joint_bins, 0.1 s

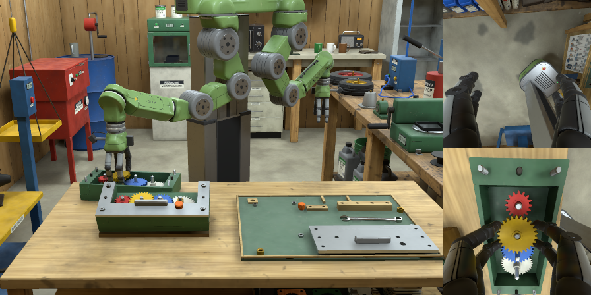R joints 97 -23 84 47 127 138 -102, 27 -595 929, 0 0 -100, -66 75 0, 52, tips 19 -34 146, 18 34 146, -18 34 146, -18 -34 146. L joints 92 -51 80 88 69 -158 108, 69 467 944, 0 0 -100, 66 -76 0, 126, tips 18 74 147, 18 -74 147, -18 -74 147, -18 74 147. Torso joints 740. Base. Camera 1312 -1377 1498, -68 66 -31, 70 72 0

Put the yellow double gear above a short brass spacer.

129 128 130 125 130 126 114 76 128 128 128 128 128 128 128 128 128 128 128 128 128 128 128 128 128 128 128 255 128 128 128 128 128 128 128 128 128 128 128 128 128 128 128 128
